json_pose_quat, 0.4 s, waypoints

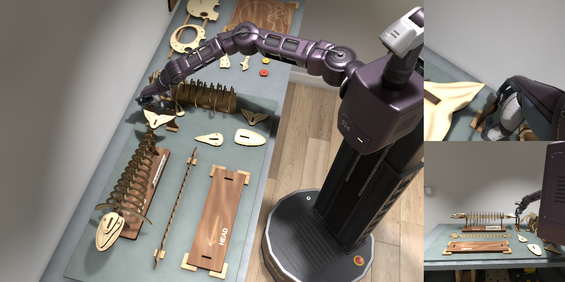R 540 -555 115, 16 16 -97, 71 -71 0, 28, tips 13 11 90, 13 67 92, 5 37 63, -8 34 55, -18 33 50. Base. Camera 840 412 1289, -29 -50 -81, -87 50 0
{"arm": {"position": [0.540, -0.555, 0.115], "rotation": [0.042, -0.918, -0.381, -0.105], "gripper": 0.028, "thumb": [0.013, 0.011, 0.090], "index": [0.013, 0.067, 0.092], "middle": [0.005, 0.037, 0.063], "ring": [-0.008, 0.034, 0.055], "little": [-0.018, 0.033, 0.050]}, "base": [0.000, 0.000, 0.000]}

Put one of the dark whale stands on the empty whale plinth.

{"arm": {"position": [0.540, -0.558, 0.116], "gripper": 0.020, "thumb": [0.014, 0.016, 0.090], "index": [0.014, 0.060, 0.092], "ring": [-0.009, 0.035, 0.055]}}
